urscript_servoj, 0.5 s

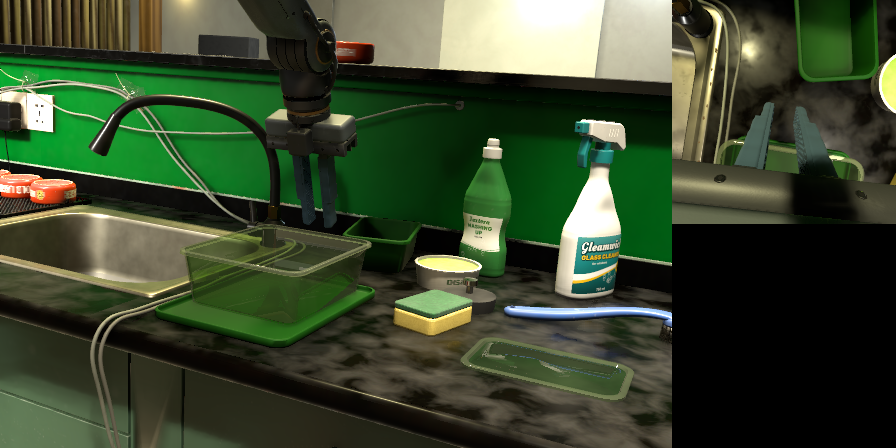R joints -41 41 86 4 34 -8, 597 504 944, 21 24 -95, 73 -68 0, 25. Torso joints 655. Camera 258 -625 1180, 30 93 -20, 95 -30 6
servoj([-0.7201, 0.7186, 1.5009, 0.0634, 0.6009, -0.1474])
rq_move(205)
set_torso([0.655])

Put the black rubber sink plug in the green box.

servoj([-0.5591, 0.7492, 1.4314, 0.0150, 0.6428, -0.0402])
